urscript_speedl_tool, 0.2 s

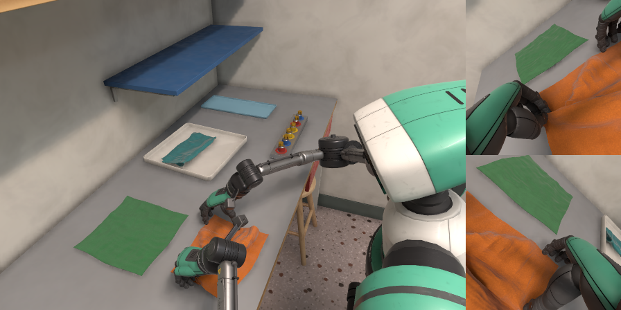R -72 742 723, 6 100 -3, -93 7 37, 92, tips 15 -7 124, 21 96 126, 4 104 125, -13 97 122, -27 96 107. L -122 724 527, 1 99 12, 88 5 -46, 0, tips 15 -52 119, 22 -59 125, 4 -56 125, -12 -52 122, -28 -54 109. Base. Camera 760, -3 56 83, 100 5 0

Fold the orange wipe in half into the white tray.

speedl(in_tool([-0.001, 0.016, 0.001, -0.03, 0.00, 0.00]), a=5) # right
rq_move(0) # right
set_thumb([0.001, -0.008, 0.000]) # right
set_index([0.000, 0.008, 0.000]) # right
set_middle([0.000, -0.012, 0.001]) # right
set_ring([0.005, 0.009, 0.000]) # right
set_little([0.001, 0.006, -0.006]) # right
speedl(in_tool([0.001, -0.010, 0.002, 0.00, 0.00, 0.00]), a=5) # left
rq_move(255) # left
set_thumb([0.000, 0.000, 0.000]) # left
set_index([0.000, 0.000, 0.000]) # left
set_middle([0.000, 0.000, 0.000]) # left
set_ring([0.000, 0.000, 0.000]) # left
set_little([0.000, 0.000, 0.000]) # left
set_base([0.000, 0.000, 0.00])
